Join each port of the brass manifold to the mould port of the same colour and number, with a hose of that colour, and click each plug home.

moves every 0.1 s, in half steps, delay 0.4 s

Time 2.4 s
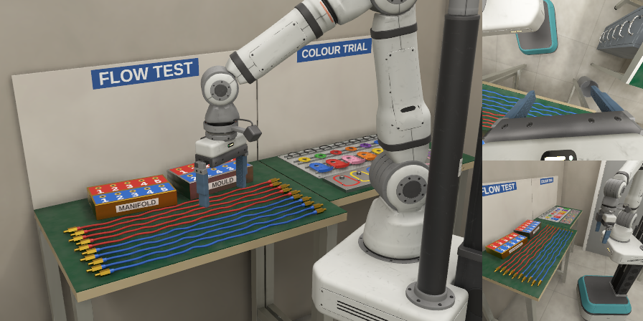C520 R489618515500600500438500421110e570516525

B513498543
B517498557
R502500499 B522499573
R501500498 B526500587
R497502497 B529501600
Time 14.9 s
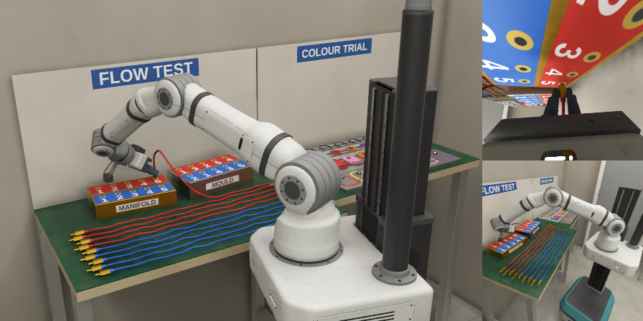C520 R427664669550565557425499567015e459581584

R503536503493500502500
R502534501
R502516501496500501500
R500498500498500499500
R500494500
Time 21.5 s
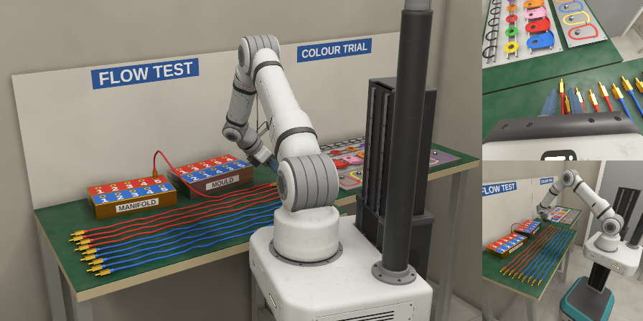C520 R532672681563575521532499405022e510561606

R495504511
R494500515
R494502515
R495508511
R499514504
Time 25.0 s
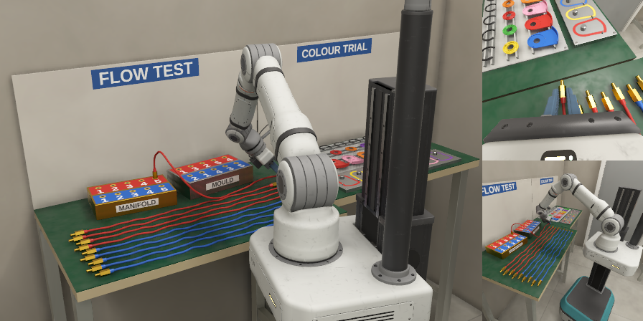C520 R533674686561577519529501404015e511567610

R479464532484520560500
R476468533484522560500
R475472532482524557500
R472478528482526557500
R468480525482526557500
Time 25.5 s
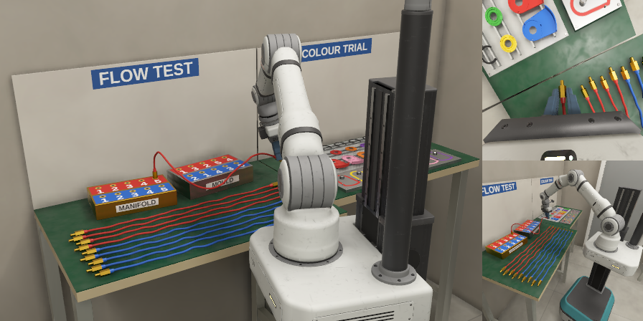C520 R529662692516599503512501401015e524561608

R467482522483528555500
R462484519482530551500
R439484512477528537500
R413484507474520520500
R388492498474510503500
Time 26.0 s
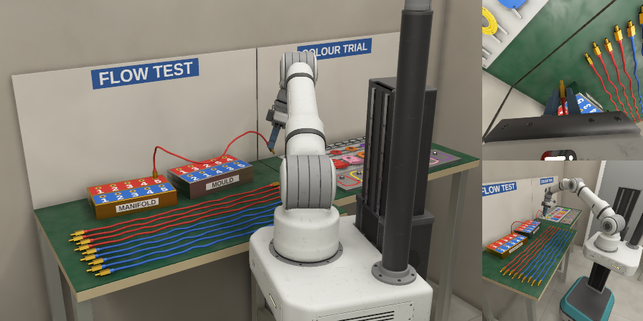C520 R522655700465593491493487401015e536573616

R385500489480504497500
R400502487505502505500
R422504491531500517500
R433506494545500525500
R430512499552500529500
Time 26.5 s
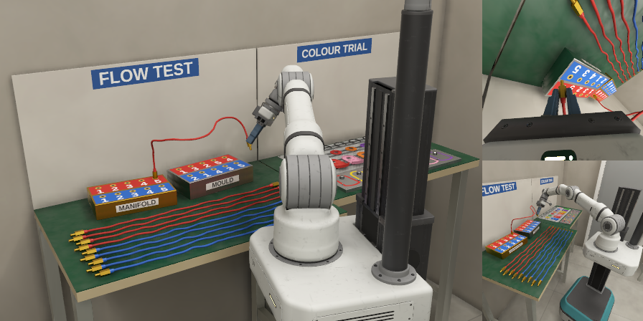C520 R502652702444581482480465409015e535588621

R432518504545502525500
R445520506529502516500
R464516505514502508500
R482510503
R498500501502500501500
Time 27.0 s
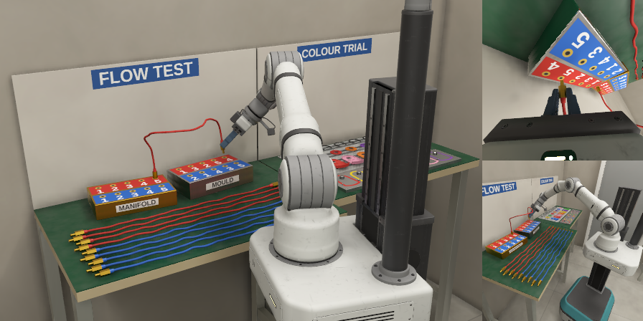C520 R480654701430571505484491402015e526573615

hold
R500500500
hold
hold
hold
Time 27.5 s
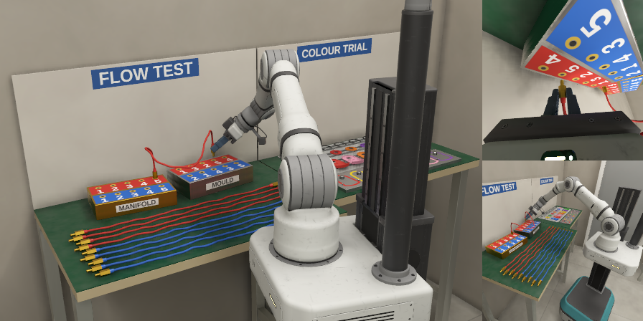C520 R474657702426567513483500401015e523571614

hold
hold
hold
hold
hold
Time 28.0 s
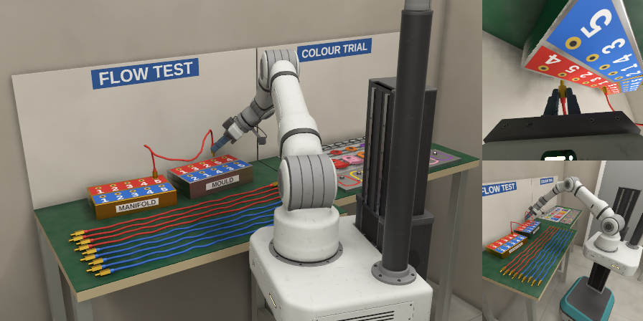C520 R474657701427567513483500401015e523571614

hold
hold
R501510498501500504500
R499518496502500509500
R501520496
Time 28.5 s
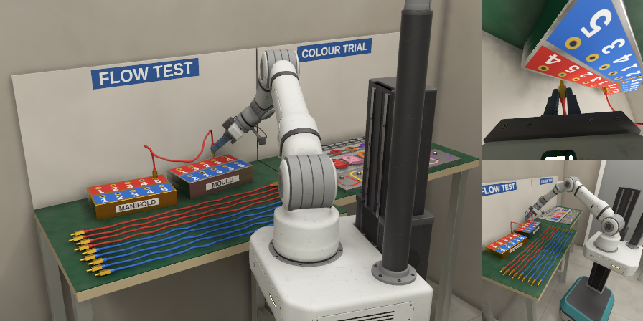C520 R474657701427567513483500401015e523571614

R501512498
R500512500
R498514499
R498518499499500498500
R498522499
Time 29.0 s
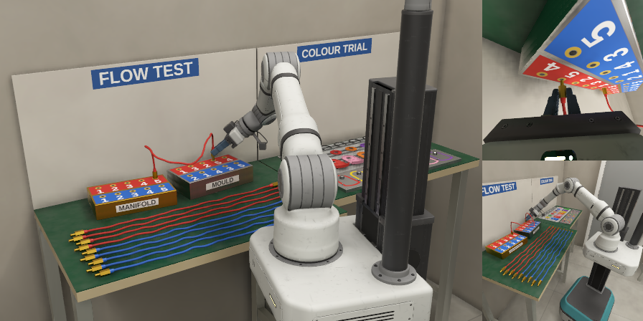C520 R474660701424564513483501401015e524573615

R498528499497500495500
R498530499
R499536498
R501540498498500493500
R498540499
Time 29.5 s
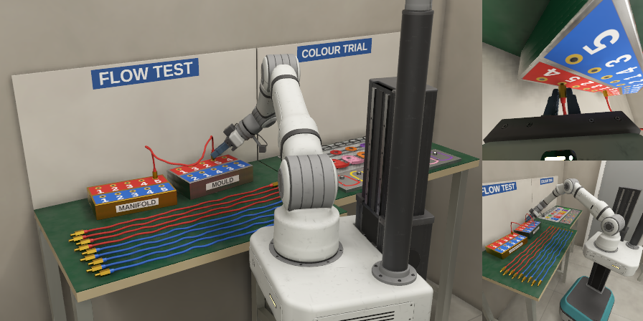C520 R473662701424564513483501401015e524575616

R496534499
R496536499
R498534499
R499516498497500497500
R501498498498500499500
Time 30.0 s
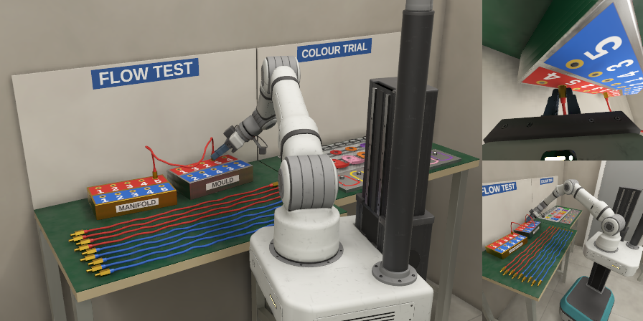C520 R473663701424563513483501401015e524576617

R501494498
hold
hold
R501494498500500500510
R501494498500500500507
hold
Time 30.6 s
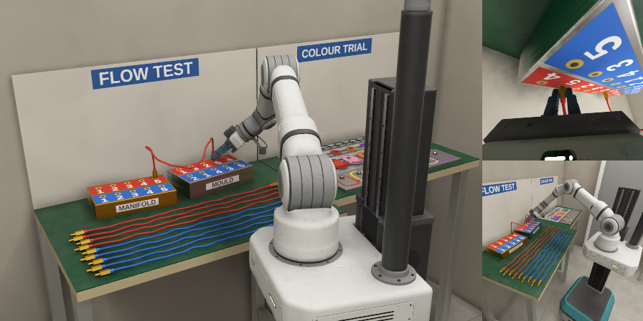C520 R473663701424564513483500401015e524575616

hold
hold
R502502501
R518496497
R543490493
R573482485
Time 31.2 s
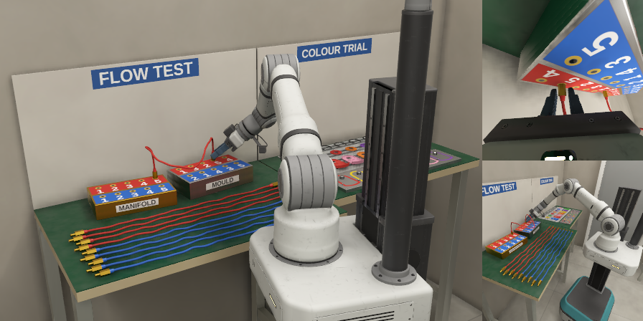C520 R473662701424564513483500401022e524575616

R594476474496502499500
R592470451490508499500
R572468420482516497500
R544468394472524495500
R525470380463532492500
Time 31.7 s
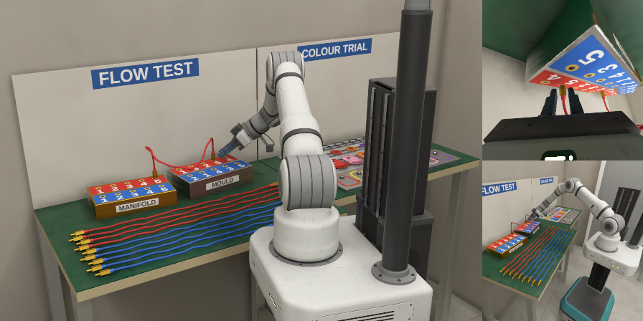C520 R482661699424564513483500401022e529572615

R512472375457538492500
R506474373455540492500
R495474374453542491500
R482474375453542491500
R467476377452542493500
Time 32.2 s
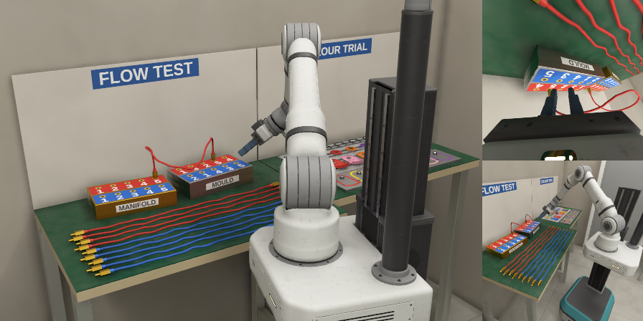C520 R498653678428568514466483408022e536551601

R452480379452540493500
R438484387453542491500
R422488398453542491500
R407492408452542493500
R398496418452542493500
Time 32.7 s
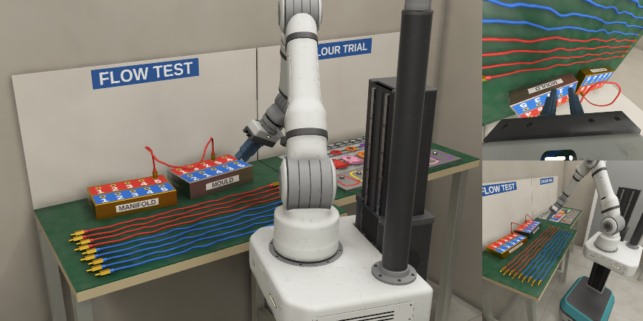C520 R496646645438578509434454440022e532531579

R391500429452542493500
R386502438452542493500
R382508445452542493500
R381514451454542494500
R379520457454542494500
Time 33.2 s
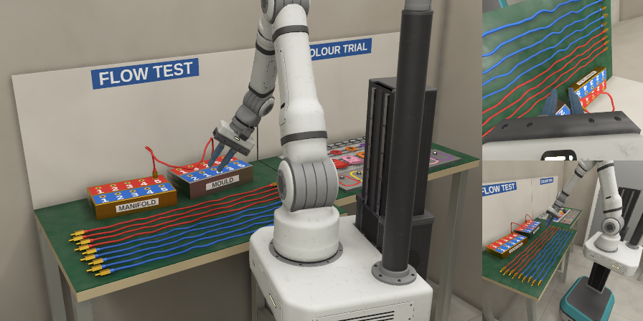C520 R475644620445583498417445492022e522524564

R378526462452544493500
R375534470452544493500
R375540478452544493500
R378546485456540494500
R380550490460538495500
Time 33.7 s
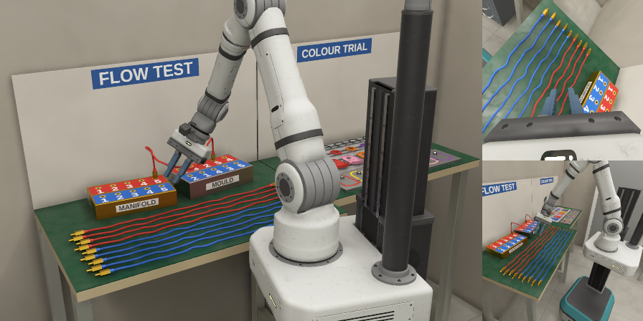C520 R445646606447583483421458545022e507527565

R385554495468532497500
R393554498478522498500
R409548500486512498500
R430536499
R454524500
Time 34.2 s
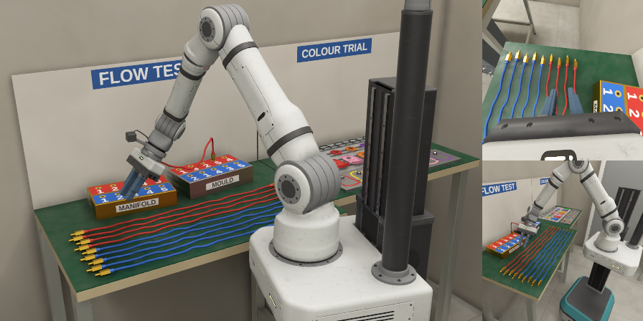C520 R413657601444577471443489582022e486541574

R479510500
R495502503
hold
hold
hold
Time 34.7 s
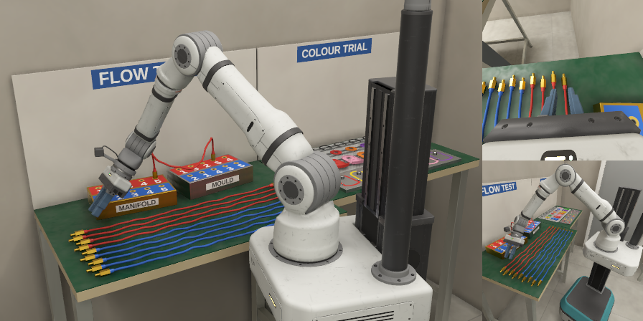C520 R393668600442575468452501588022e472555577

R488510492499500502500
R473520486
R464530482
R465532482500498500500
R477534487
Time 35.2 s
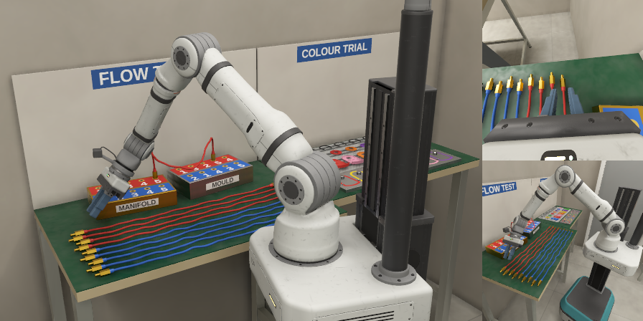C520 R392668600442575468452500588022e472555578

R488534492
R497530497
R501524498
R500514500
hold
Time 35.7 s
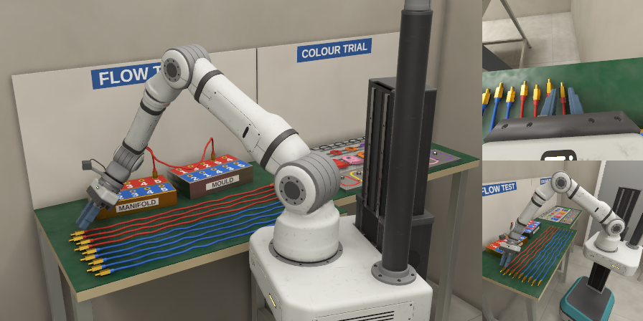C520 R384676597441574467451500587022e466562577

hold
R500500500500500500479
hold
hold
hold
hold
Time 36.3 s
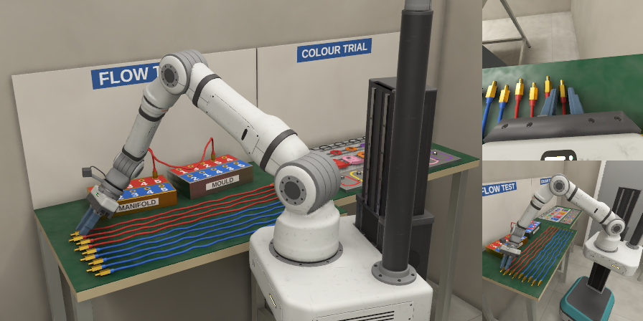C520 R384680596441574467451500587022e464565578

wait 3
R501490504
R503470513502500499500
R501450525509496490500
R502436538523490477500
R502438546534486466500
